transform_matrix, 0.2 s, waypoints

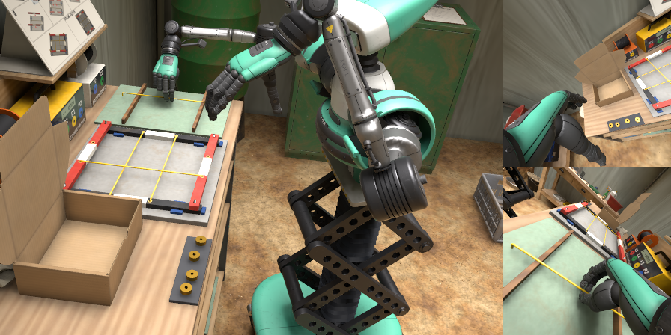R 501 -474 894, 3 11 -99, 25 96 11, 5, tips 15 37 124, 24 58 125, 7 56 126, -10 40 66, -22 39 59. L 413 323 1268, 0 0 -100, -100 0 0, 96, tips 15 12 123, 21 -106 124, 4 -106 125, -13 -107 122, -28 -104 102. Base. Camera 589 1151 1701, -20 -81 -55, -98 18 9
right matrix: -0.968 0.248 0.028 0.501 0.249 0.962 0.110 -0.474 0.000 0.114 -0.994 0.894; gripper: 0.005; thumb: 0.015 0.037 0.124; index: 0.024 0.058 0.125; middle: 0.007 0.056 0.126; ring: -0.010 0.040 0.066; little: -0.022 0.039 0.059
left matrix: 0.000 -1.000 0.002 0.413 -1.000 0.000 -0.003 0.323 0.003 -0.002 -1.000 1.268; gripper: 0.096; thumb: 0.015 0.012 0.123; index: 0.021 -0.106 0.124; middle: 0.004 -0.106 0.125; ring: -0.013 -0.107 0.122; little: -0.028 -0.104 0.102
base: 0.000 0.000 0.000

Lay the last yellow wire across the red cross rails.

right matrix: -0.968 0.248 0.028 0.502 0.249 0.962 0.110 -0.474 0.000 0.113 -0.994 0.895; gripper: 0.000; thumb: 0.015 0.042 0.124; index: 0.024 0.054 0.125; middle: 0.007 0.050 0.126; little: -0.021 0.039 0.059
left matrix: 0.000 -1.000 0.001 0.413 -1.000 0.000 -0.003 0.323 0.003 -0.001 -1.000 1.268
